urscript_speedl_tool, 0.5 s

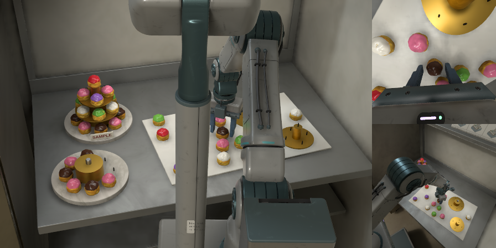R 124 1037 1326, 0 100 0, 94 0 -35, 52. Camera 1068, 1 61 79, 100 -1 0

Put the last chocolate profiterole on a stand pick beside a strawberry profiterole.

speedl(in_tool([0.000, 0.000, 0.009, 0.00, 0.00, 0.00]), a=5)
rq_move(150)
